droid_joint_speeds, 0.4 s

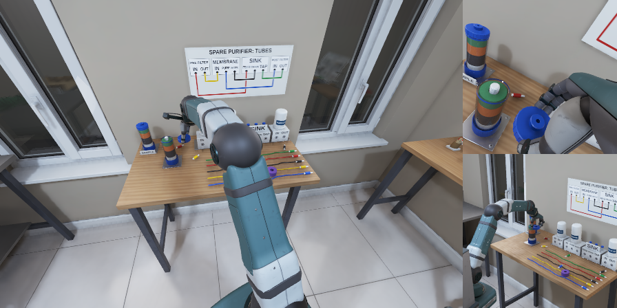R joints 3 31 73 36 26, 752 -4 176, 10 26 -96, 92 -39 -1, 50, tips 15 15 124, 21 80 125, 4 79 125. Torso joints 492. Base. Camera 17 133 636, 70 -36 -62, -46 -89 0

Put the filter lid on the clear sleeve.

[-0.18, 0.58, -1.05, 0.49, 0.01, 0.63, 0.000, 0.000, 0.000, 0.000, 0.000, 0.000, 0.000, 0.000, 0.000, 0.000, 0.000, 0.000, 0.000]
